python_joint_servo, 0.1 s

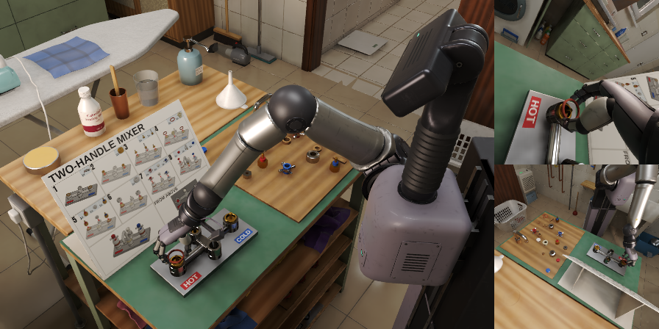R joints 135 -13 1 104 -61 16 56, 542 -52 77, 0 0 -100, 93 37 0, 35, tips 12 15 104, 20 63 106, 5 63 105, -8 36 48. Torso joints 747. Base. Camera 302 625 1000, 7 -74 -67, -100 -9 -1
arm.servo_j([2.350, -0.224, 0.022, 1.819, -1.067, 0.272, 0.976])
arm.gripper.move(0.035)
arm.move_thumb(0.012, 0.015, 0.104)
arm.move_index(0.020, 0.063, 0.106)
arm.move_middle(0.005, 0.063, 0.105)
arm.move_ring(-0.008, 0.036, 0.048)
torso.move(0.747)
base.move(0.000, 0.000, 0.000)

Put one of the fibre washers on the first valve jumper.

arm.servo_j([2.325, -0.231, 0.013, 1.809, -1.020, 0.284, 0.934])
arm.gripper.move(0.020)
arm.move_thumb(0.012, 0.022, 0.103)
arm.move_index(0.019, 0.058, 0.105)
arm.move_middle(0.005, 0.060, 0.104)
